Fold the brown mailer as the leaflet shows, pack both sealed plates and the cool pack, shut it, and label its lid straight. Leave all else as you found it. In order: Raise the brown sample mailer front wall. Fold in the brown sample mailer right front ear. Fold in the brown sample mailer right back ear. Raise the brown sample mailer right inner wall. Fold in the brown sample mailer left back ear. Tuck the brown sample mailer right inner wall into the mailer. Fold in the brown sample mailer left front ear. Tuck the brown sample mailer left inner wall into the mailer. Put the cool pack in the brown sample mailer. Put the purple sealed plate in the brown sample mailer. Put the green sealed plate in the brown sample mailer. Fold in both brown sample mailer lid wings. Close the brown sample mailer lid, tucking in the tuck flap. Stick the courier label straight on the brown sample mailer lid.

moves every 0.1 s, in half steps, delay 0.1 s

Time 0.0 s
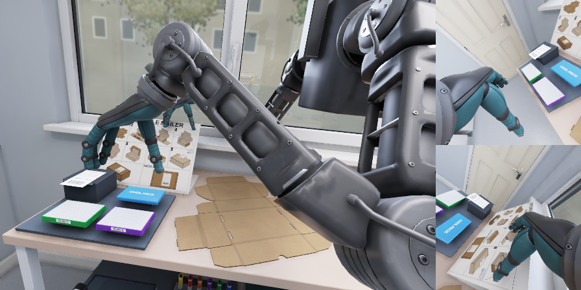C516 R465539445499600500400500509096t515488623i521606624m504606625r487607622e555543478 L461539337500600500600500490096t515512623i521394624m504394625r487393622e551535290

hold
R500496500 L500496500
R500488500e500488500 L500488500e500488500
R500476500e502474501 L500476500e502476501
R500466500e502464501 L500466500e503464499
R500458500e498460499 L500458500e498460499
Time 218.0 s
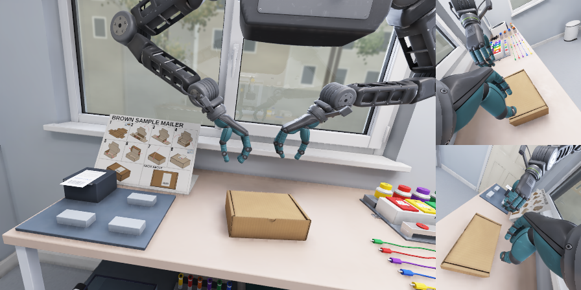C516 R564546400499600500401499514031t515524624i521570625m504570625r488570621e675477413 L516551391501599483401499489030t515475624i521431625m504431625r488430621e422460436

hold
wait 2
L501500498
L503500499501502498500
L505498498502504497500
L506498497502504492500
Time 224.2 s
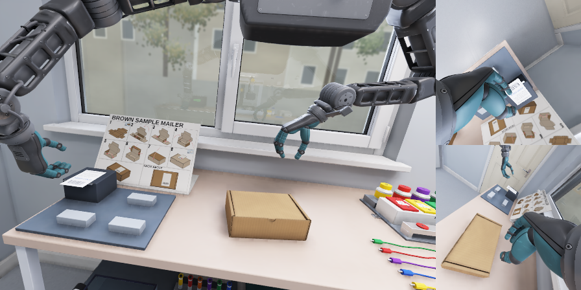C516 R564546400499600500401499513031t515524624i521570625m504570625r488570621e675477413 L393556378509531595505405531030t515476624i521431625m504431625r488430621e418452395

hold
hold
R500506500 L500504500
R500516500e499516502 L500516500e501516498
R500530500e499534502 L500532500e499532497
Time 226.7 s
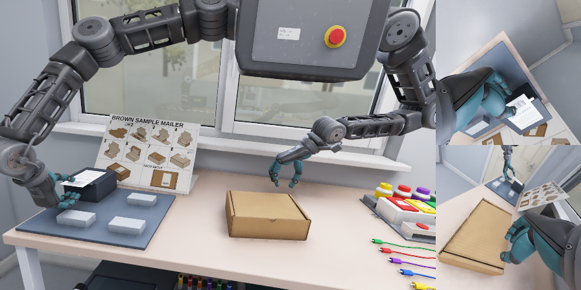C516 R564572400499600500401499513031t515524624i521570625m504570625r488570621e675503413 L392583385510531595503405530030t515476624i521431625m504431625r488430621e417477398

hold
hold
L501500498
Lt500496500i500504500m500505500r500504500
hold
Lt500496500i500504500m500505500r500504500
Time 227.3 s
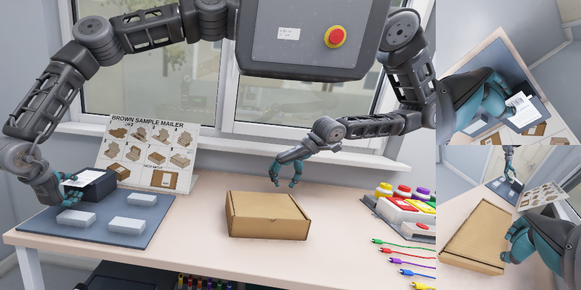C516 R564572400499600500401499513031t515524624i521570625m504570625r488570621e675503413 L393584387510531595503405531029t515475624i521432625m504431625r488431621e416476399

Lt500497500i500504500m500505500r500504500
Lt500497500i500504500m500505500r500504500
Lt500497500i500504500m500505500r500504500
Lt500497500i500505500m500505500r500504500
Lt500497500i500504500m500505500r500504500
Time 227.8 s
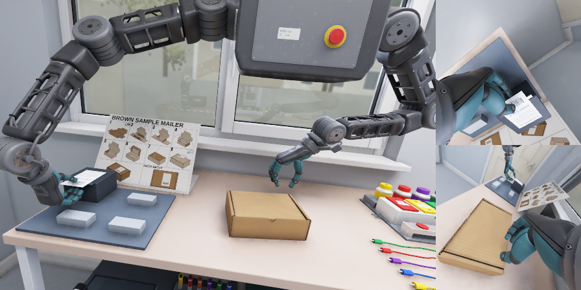C516 R564572400499600500401499513031t515524624i521570625m504570625r488570621e675503413 L393584387510531595503405531015t515469624i521438625m504440625r488437621e416476399

Lt500497500i500505500m500505500r500504500
Lt500502500i500505500m500505500r500504500
Li500505500m500505500r500504500
Li500505500r500504500
Lt500498500i500501500m500500499r500506500
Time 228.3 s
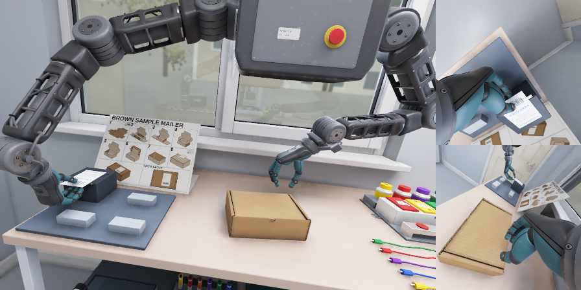C516 R564572400499600500401499513031t515524624i521570625m504570625r488570621e675503413 L393584387510531595503405531007t515468624i521445625m504447625r488443621e416476399

Lt500492499i500503499m500501499
Lt500495500i500502500m500501500
Lt500496500
Li500501499m500499500r500504500
Lt501493498i499503498m500500499
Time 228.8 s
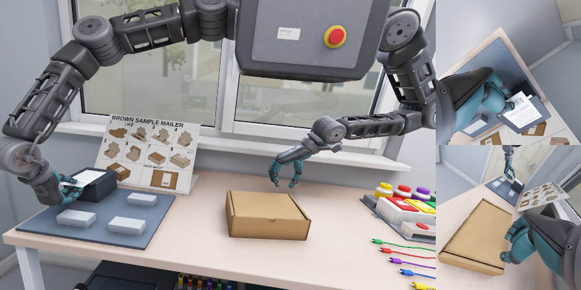C516 R564572400499600500401499513031t515524624i521570625m504570625r488570621e675503413 L393583387510531595503405531001t515465624i521449626m504449625r488449621e416476399

Lt501487495i499505497m500502498
Li499505498r500501500
Lt501487496i500506498m500503499
hold
hold
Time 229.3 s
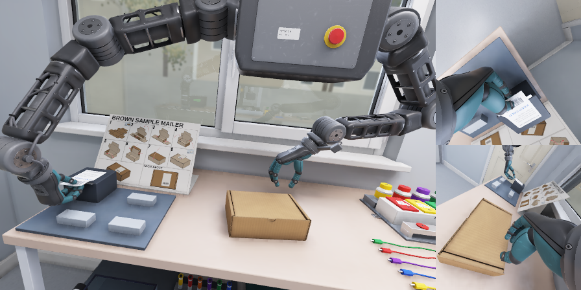C516 R564572400499600500401499513031t515524624i521570625m504570625r488570621e675503413 L393583387510531595503405530000t515463623i520451624m504450624r488453622e416476399

hold
hold
hold
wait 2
L498496478
L496490459
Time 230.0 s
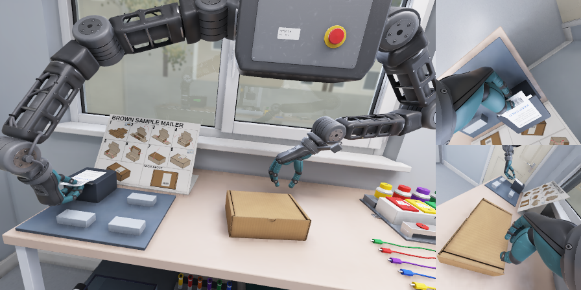C516 R564572400499600500401499513031t515524624i521570625m504570625r488570621e675503413 L393583387510531595503405530000t515463624i521451624m504451624r488453622e416476399

L494480437498498499500t501488496i499508497m500504499
L495470435
L513460448
L537456454500498500500t502488496m501504498
L576468471500496500500
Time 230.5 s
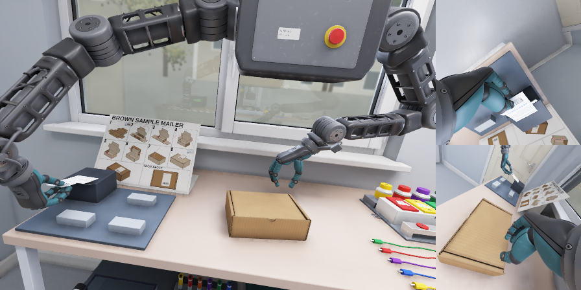C516 R564572400499600500401499513031t515524624i521570625m504570625r488570621e675503413 L393577374509531595502405531000t515462624i521451625m504451625r488453622e417476394

L610482492501494498500
L627492507502494497500
L629492508500496496500
L630492506499496497500
L627492507501496498500
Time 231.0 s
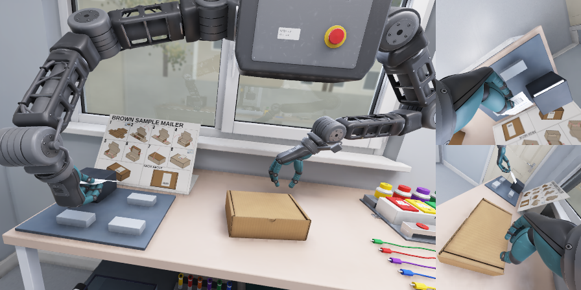C516 R564572400499600500401499513031t515524624i521570625m504570625r488570621e675503413 L421572371505531595499405531000t515462624i521451625m505451625r488453622e415472397

L628492505502494497500
L628492505500494496500
L628492505499496497500
L627494507499496497500
L628494505500494496500
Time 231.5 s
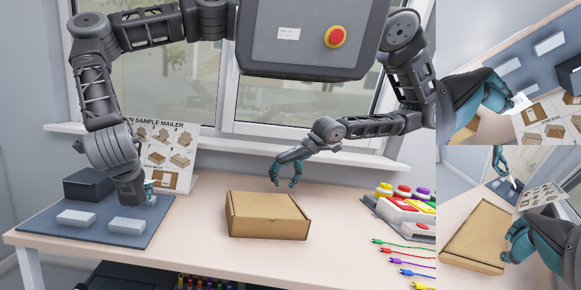C516 R564572400499600500401499513031t515524624i521570625m504570625r488570621e675503413 L455570373501531595495405531000t515462624i521451625m505451625r488453622e418476392

L628492505502494497500
L625492506501494498500e541546454
L625494506499496497500e548550456
L626496508499496497500
L628498509
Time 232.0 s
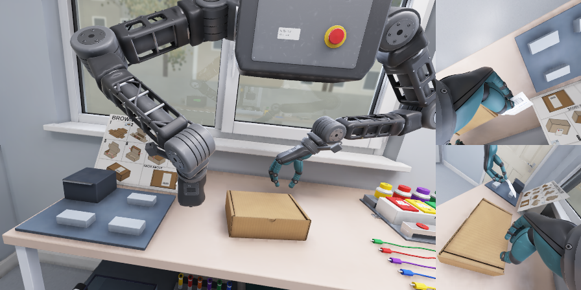C516 R564572400500600500401500513031t515524624i521570625m504570625r488570621e675503413 L490568374497530595491405530000t515462624i521451625m505451625r488453622e428487380

L627502511m500505497
L625504515498500499500
L625504515
L625506515
L616510514500500500500
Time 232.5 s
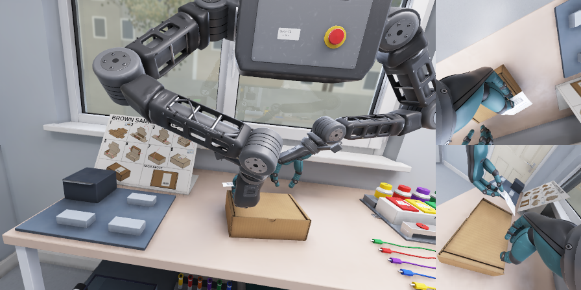C516 R564572400500600500401500513031t515524624i521570625m504570625r488570621e675503413 L524568378496531595490405530000t515462624i521451625m504451624r488453622e449500367

L601514513
L564528508
L529538502498500499500
L506528501
hold
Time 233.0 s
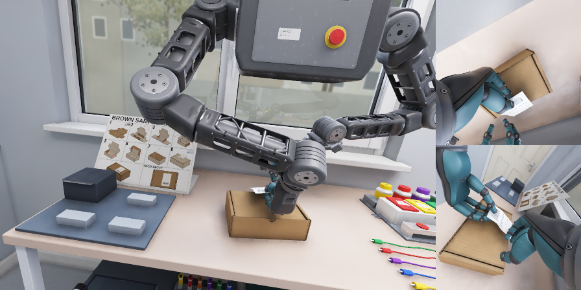C516 R564572400500600500401500513031t515524624i521570625m504570625r488570621e675503413 L546574381496530595489405530000t515462624i521451625m504451624r488453622e468508362

hold
hold
L502500497499498506500
L506500494499498513500
L511502492500496516500
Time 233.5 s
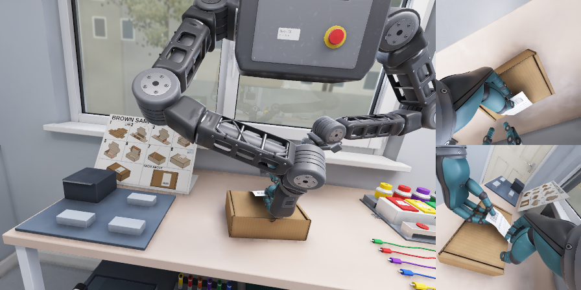C516 R564572400499600500401499513031t515524624i521570625m504570625r488570621e675503413 L546575381495531595491405530000t515462624i521451625m504451624r488453622e469508362

L508502493500496516500
hold
L501500498
hold
Lt503488496i499509496
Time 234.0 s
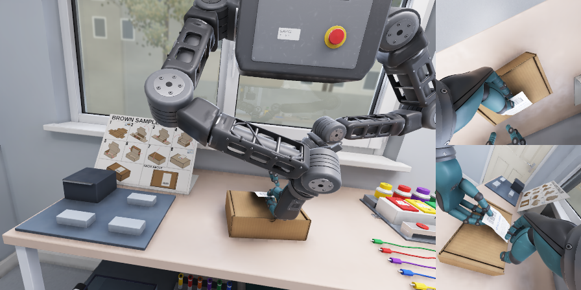C516 R564572400499600500401499513031t515524624i521570625m504570625r488570621e675503413 L548575379490530595500405530000t515462624i521451625m504451624r488453622e475508360

R496502500
R471504498 L500506496499498502500
R445508497 L500510491500498504500
R425514495 L499506493
R425524495
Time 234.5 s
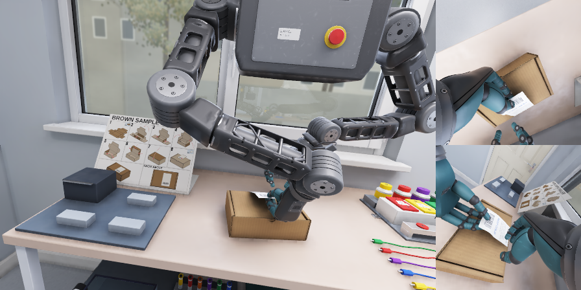C516 R558573400499600500401499513031t515524624i521570625m504570625r488570621e670508414 L548576379489530595501405530000t516462624i522451625m504451624r488453622e477508359

R445532497e443540507 L498500499
R470538497e465522506
R489526499
hold
hold
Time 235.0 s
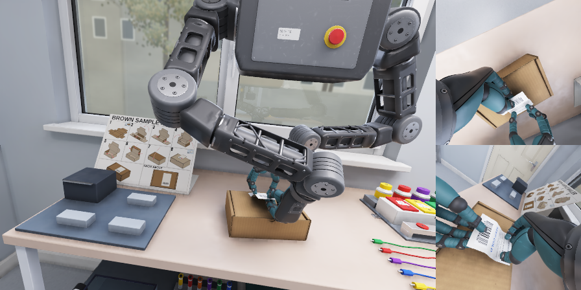C516 R546580399500600500401500513031t515524624i521570625m504570625r488570621e658517416 L548577378488529595501405530000t516462624i522451625m504451624r488453622e477508359

hold
R500502500
R500506500
R500510500
R500510500
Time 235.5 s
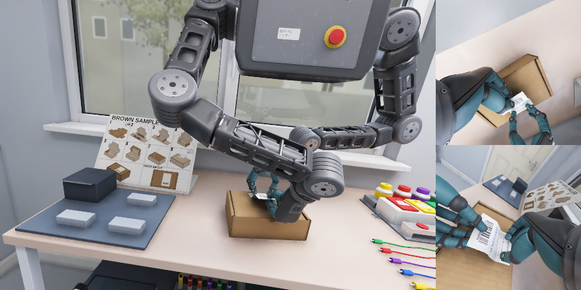C516 R546581399499600500401499513031t515524624i521570625m504570625r488570621e658517416 L548577378488529595501405530000t516462624i522451625m504451624r488453622e477508359

R500510500
R500512500
Rt500501500m500501501
R503510499
Rt500502500m500502501
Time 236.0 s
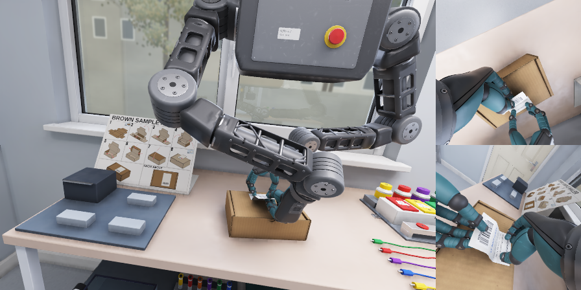C516 R545582399499600500401499513032t515522624i521569625m504569625r488570621e657518415 L548577378488529595501405530000t516462624i522451625m504451624r488453622e477508359

hold
R504508500
Rt500503500m500502501
R502508501m500502501
Rt501502500
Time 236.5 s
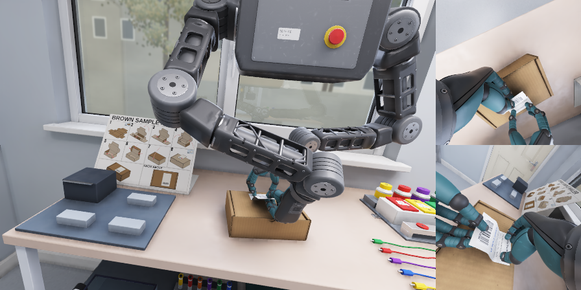C516 R546582399499600500401499513032t515523624i521570625m504569625r488570621e657518415 L548577378488529595501405530000t516462624i522451625m504452624r488453622e477508359

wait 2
Lt501494498i499505498m500502499
Rt501503500 Lt499500500i500501500m500501500
Rm500503501 Lt500502500i500498500m500498500r500498500
Lt500504500i501493501m500496500r500495500
R502510501 Lt500508500i501487500m500488500r500488500
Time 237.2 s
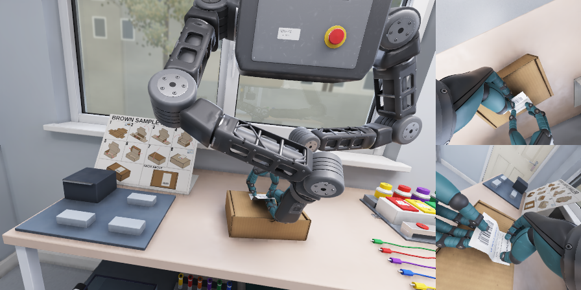C516 R546582399500600500401500513031t515523625i521570625m504570625r488570621e657518415 L548577378488529595501405530000t516464624i522451625m504450624r488452622e477508359

Lt499506500i501486500m500486501
Lt499502500i500487499m500487500
Li498493500m500487501r500494500
Rm499502501 Li498500501m499487502
Li499503501m499487503
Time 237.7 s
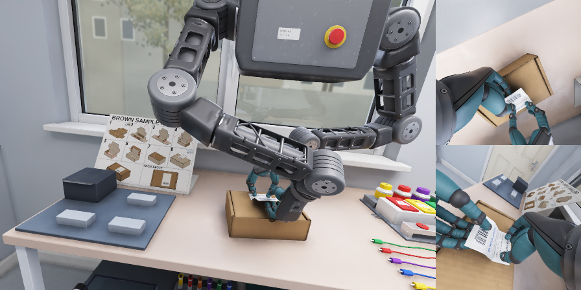C516 R546582399500600500401500513031t515524625i521570625m504570625r488570621e657518415 L548576378488530595501405530016t515469624i522434625m505442623r488439622e477508359

R502508501 L498506487m499486503
L499506469
L492500452502502501500m499486503
Rt501503499 L481488439501504498500m499486503
L469474444501506494500m499494501
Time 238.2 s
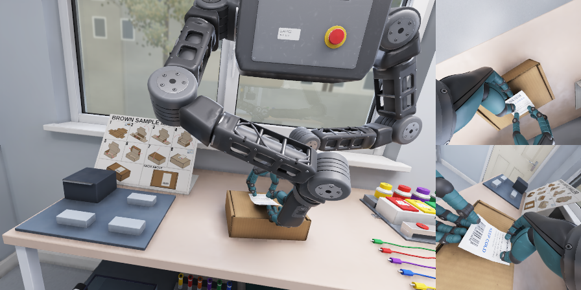C516 R546582399499600500401499513031t515524625i521570625m503570625r488570621e657518415 L548575371489530595501405531020t515469624i521438625m504431626r488437622e477507358

Rm501502501 L464466450501508494500m500505500
Rm501502502 L470472467500508496500m501509499
L487486486m501509499
R503510499t499500500
hold
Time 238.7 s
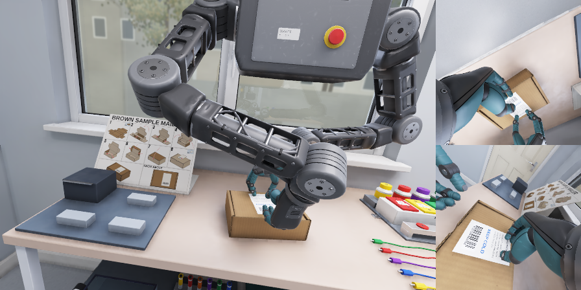C516 R545582399499600500401499513029t516526624i521570625m504569625r488570621e658518415 L541569362496531595499405531017t515469624i521438625m504436626r488437622e469502356

Rt499499501
R503504495m500504502 L487498499498496499500t500513500i500487500m500487500r500487500e489502508
R504490489t499498501 L463494500495488497500t500524500i500475500m500480500r500480501
R502486476t499498500 L438490500489482496500t500530500i500470500m500475500r500472500
R501490462m500500499 L420486499484478496500
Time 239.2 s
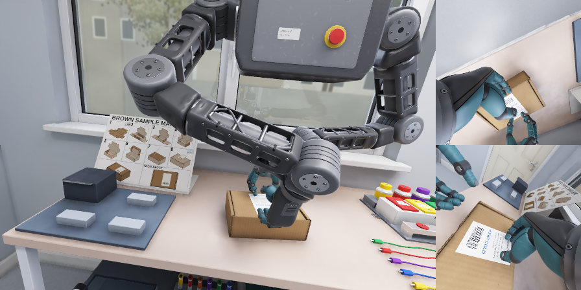C516 R546580397499600500401499513032t515524625i521570625m504572627r488570621e658517415 L536569362491534594495406534048t515484625i521421626m504423626r488422622e467502357

R501500457m500498499 L410484500484474496500m500487500r500487499
R501506462m500497499 L408484501484472496500
R501512473m500498499 L411484503484474496500e424480542
R500518488 L410484505482474495500e425482552
R500518500 L416486506484474496500
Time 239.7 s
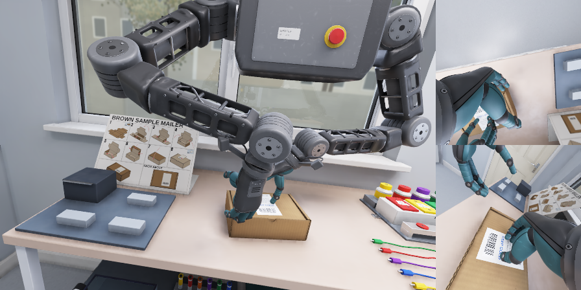C516 R546582388499600500401499513031t515524624i521570625m504570625r488570621e658518408 L512565362472549582482413546080t515501624i521406625m504406626r488405622e447494363

L430488502489478496500
L453492499492486498500e464486532
Rt500502500 L479496500
R502502497m500501501
R503490490t501503500 L500500500
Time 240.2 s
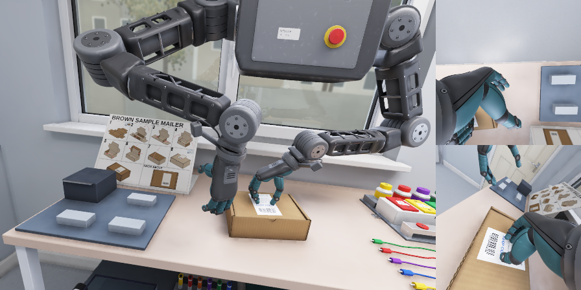C516 R546582388500600500401500513032t515522624i521570625m504569625r488570621e657519408 L498563362462557573473418551080t515501624i521406625m504406626r488405622e434489372

R502484476m500501501
R502488464t501500500e498502483
R500498459t500499500e496502479
R500506463m500499499e496502479
R499514472
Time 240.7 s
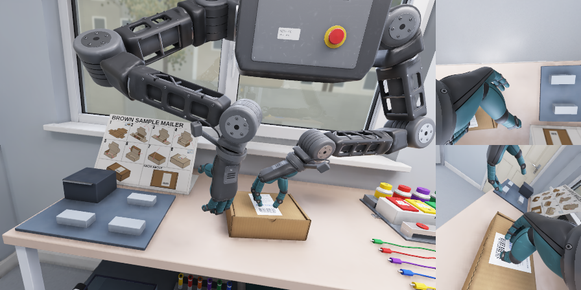C516 R547580380500600500401500513031t515524624i521570625m504570626r488570621e657519404 L498563362462557573473418550080t515501624i521406625m504406626r488405622e434489372

R501518487
R501516498
hold
R502508501
Rm500501501
Rt500501500
hold
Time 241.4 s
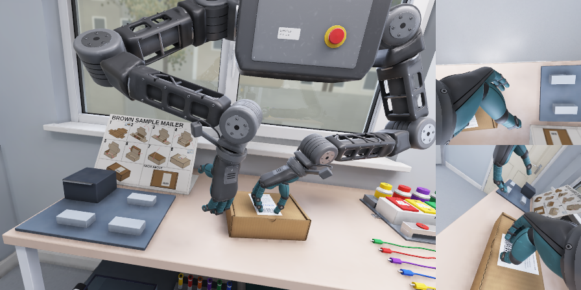C516 R547583377499600500401499513031t515523624i521570625m504569625r488570621e657519402 L498563362462557573473418550080t515501624i521406625m504406626r488405622e434489372

hold
R503484502t500488500i500512500m500515500r500512500
R509460505t500472499i500524500m500526500r500523501
R533450511500502500500t500476500m500521500
R563460522500504500500t500486500m500513500r500514500e564454508
R584474526500504500500m500504500e579438510
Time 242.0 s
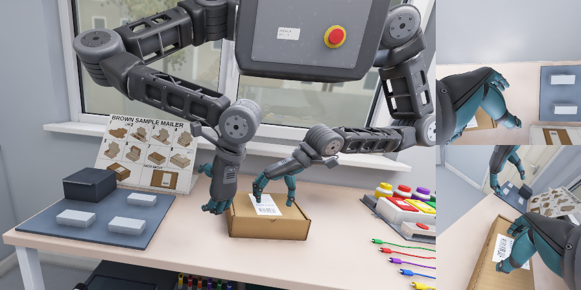C516 R551575379500600500401500514078t515500624i521592626m504592625r488592622e661517402 L498563362462557573474418550080t515501624i521406625m504406626r488405622e434489372

R588486531500504500500e582426505
R589492529500504500500t500501500i500501500e579416498
R592494528500504500500e572408494
R592496528501504498500
R591496530501504498500
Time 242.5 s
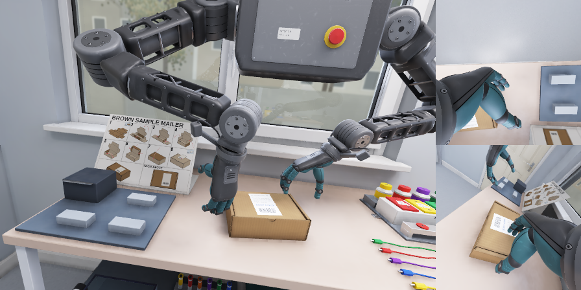C516 R576571387500600500402500518080t515499625i521594625m504595625r488595622e682496402 L498563362462557573473418550080t515501624i521406625m504406626r488405622e434489372

R589494529500504500500
R587494528500506500500
R576494524
R560496520
R533498511500502500500
